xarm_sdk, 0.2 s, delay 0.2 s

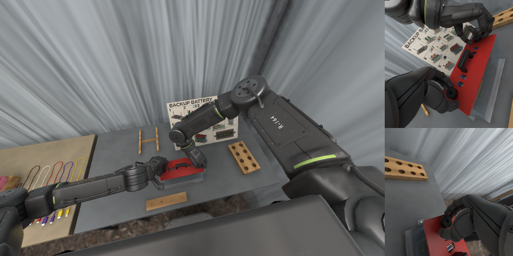R 374 -93 143, 0 0 -100, -77 -64 0, 30, tips 12 18 104, 20 61 105, 5 60 105, -9 34 55, -18 33 50. L 370 79 143, 0 0 -100, -87 49 0, 29, tips 13 -18 105, 20 -60 105, 6 -60 106, -8 -34 55, -18 -33 50. Base. Camera 127 -14 755, 59 -12 -80, -19 -98 0
right.set_servo_cartesian([374.0, -92.9, 143.4, 179.9, 0.0, -50.2])
right.set_gripper_position(311)
right.move_thumb(12.5, 18.4, 104.2)
right.move_index(19.9, 60.7, 105.3)
right.move_middle(5.4, 60.3, 105.4)
right.move_ring(-8.6, 33.7, 55.5)
right.move_little(-18.3, 32.6, 50.1)
left.set_servo_cartesian([370.1, 78.5, 143.2, -179.8, 0.0, -119.5])
left.set_gripper_position(308)
left.move_thumb(12.6, -18.3, 104.7)
left.move_index(19.6, -60.2, 105.2)
left.move_middle(5.6, -60.1, 105.5)
left.move_ring(-8.4, -33.9, 55.3)
left.move_little(-18.3, -33.0, 49.8)
base.move(0.0, 0.0, 0.0)

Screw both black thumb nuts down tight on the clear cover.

right.set_servo_cartesian([371.6, -93.3, 142.7, 180.0, 0.1, -58.3])
right.set_gripper_position(221)
right.move_thumb(12.5, 22.4, 104.2)
right.move_index(19.9, 55.5, 105.3)
right.move_middle(5.4, 55.1, 105.4)
right.move_ring(-8.6, 33.6, 55.5)
right.move_little(-18.0, 32.7, 50.2)
left.set_servo_cartesian([370.5, 76.1, 142.4, -180.0, -0.2, -127.1])
left.set_gripper_position(198)
left.move_thumb(12.6, -24.3, 104.7)
left.move_index(19.5, -56.1, 105.2)
left.move_middle(5.6, -54.1, 105.5)
left.move_ring(-8.4, -34.0, 55.3)
left.move_little(-18.1, -33.3, 49.1)
